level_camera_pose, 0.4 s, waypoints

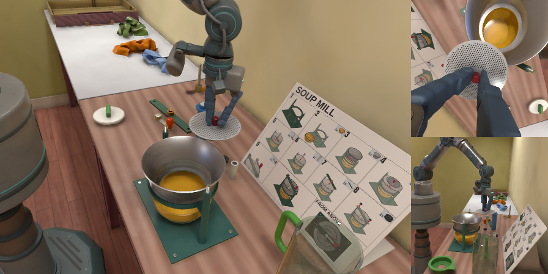R 51 420 635, 0 100 1, -96 0 28, 14. Camera 1413, 5 60 80, 100 -8 0
R513605409500600501404500528014

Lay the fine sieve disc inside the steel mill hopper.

R496609384500600500404500529000
